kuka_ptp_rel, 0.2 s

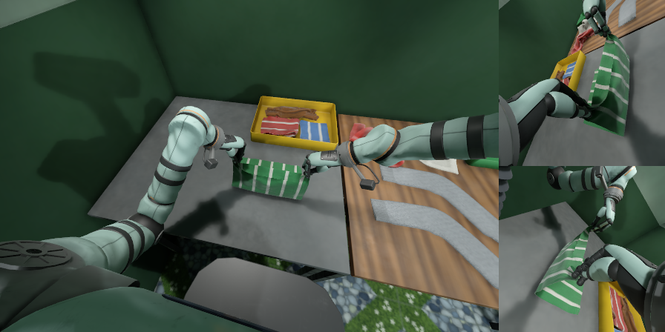R joints 104 53 -121 105 -12 18 88, 448 -69 920, 1 14 -99, 10 98 14, 0, tips 11 50 101, 18 39 104, 4 33 100. L joints 26 19 -6 122 80 -123 34, 444 154 933, 0 0 -100, -75 66 0, 0, tips 12 -35 106, 17 -44 106, 2 -39 105. Torso joints 265. Base. Head 14 49. Camera 121 20 1383, 56 16 -81, 25 -97 -3

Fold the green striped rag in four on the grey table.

R: PTP_REL {A1 -1.69, A2 -1.64, A3 0.63, A4 -3.21, A5 -0.21, A6 1.04, A7 -0.68}
L: PTP_REL {A1 -0.67, A2 -2.21, A3 -0.36, A4 -1.55, A5 -7.52, A6 2.48, A7 1.46}
